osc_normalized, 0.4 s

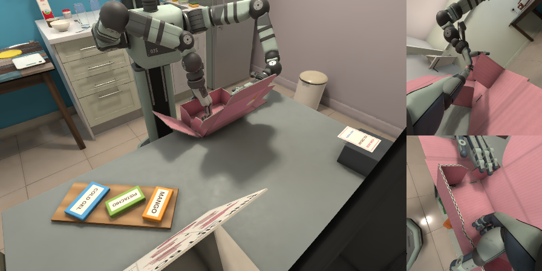R 451 19 851, -38 -19 -90, 80 43 -43, 74, tips 14 -8 103, 17 77 106, 4 79 105, -10 76 102. L 489 207 840, 12 -48 -87, -18 85 -50, 25, tips 46 -87 62, 22 -121 81, 4 -129 85, -15 -125 77. Base. Camera 1153 -326 1379, -68 35 -65, 47 88 -3

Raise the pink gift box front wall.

[0.000, 0.000, 0.000, 0.000, 0.000, 0.000, -0.75, 0.000, 0.000, 0.000, 0.000, 0.000, 0.000, 0.000, 0.000, 0.000, 0.000, 0.000, 0.000, -0.175, -0.038, -0.118, -0.006, 0.002, -0.002, 0.38, 0.000, 0.000, 0.000, 0.000, 0.000, 0.000, 0.000, 0.000, 0.000, -0.001, 0.008, 0.013, 0.000, 0.000, 0.000]
